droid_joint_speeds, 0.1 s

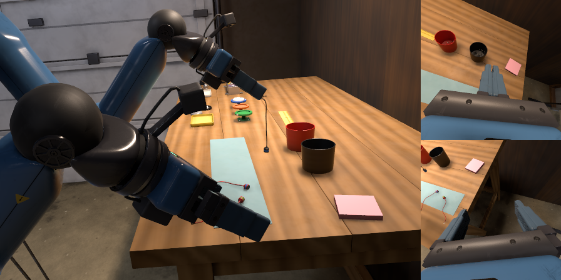R joints 16 3 133 29 -92 154, 529 -233 152, 71 30 -64, 39 -92 0, 94. L joints -15 23 117 -11 -89 -164, 651 110 219, 78 0 -62, 7 -99 9, 3. Torso joints 613. Camera 477 -613 377, 9 94 -33, 99 -12 -8

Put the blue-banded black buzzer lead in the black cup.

[0.00, 0.00, 0.00, 0.00, 0.00, 0.00, 0.00, 0.23, 0.35, -0.66, 0.10, 0.37, 0.04, 1.00, 0.000]
